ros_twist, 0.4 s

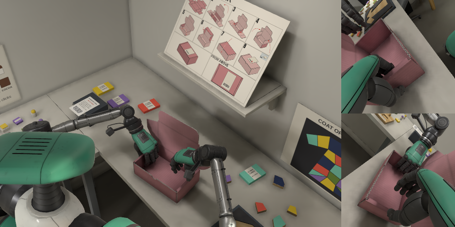R 505 -97 914, 4 4 -100, 10 99 4, 40, tips 15 19 125, 21 74 126, 3 74 126, -12 75 121, -28 76 109. L 531 101 823, 1 0 -100, 18 98 1, 3, tips 16 -41 122, 20 -59 124, 4 -58 124, -12 -58 120, -28 -56 109. Base. Camera -201 -534 1972, 60 42 -68, 57 -82 0

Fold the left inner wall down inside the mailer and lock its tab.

right_twist: {linear: {x: -0.027, y: 0.059, z: 0.008}, angular: {x: 0.19, y: -0.15, z: -0.67}}
right_gripper: {position: 0.040}
right_thumb: {thumb_x: 0.000, thumb_y: 0.000, thumb_z: 0.000}
right_index: {index_x: 0.000, index_y: 0.000, index_z: 0.000}
right_middle: {middle_x: 0.000, middle_y: 0.000, middle_z: 0.000}
right_ring: {ring_x: 0.000, ring_y: 0.000, ring_z: 0.000}
right_little: {little_x: 0.000, little_y: 0.000, little_z: 0.000}
left_twist: {linear: {x: 0.000, y: 0.000, z: 0.000}, angular: {x: 0.00, y: 0.00, z: 0.00}}
left_gripper: {position: 0.000}
left_thumb: {thumb_x: 0.000, thumb_y: 0.000, thumb_z: 0.000}
left_index: {index_x: 0.002, index_y: -0.001, index_z: 0.003}
left_middle: {middle_x: 0.000, middle_y: -0.002, middle_z: 0.005}
left_ring: {ring_x: -0.001, ring_y: 0.004, ring_z: -0.001}
left_little: {little_x: 0.000, little_y: 0.000, little_z: 0.000}
cmd_vel: {linear: {x: 0.000, y: 0.000}, angular: {z: 0.000}}
